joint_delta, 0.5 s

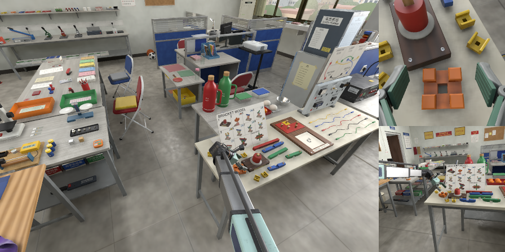R joints -28 76 173 114 -53 -78 -81, 782 184 86, 40 -67 -63, -86 -52 0, 82. Torso joints 704. Base. Camera 33 206 926, 71 32 -63, 42 -91 0

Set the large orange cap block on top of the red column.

R500460508509498526532500 B500500500
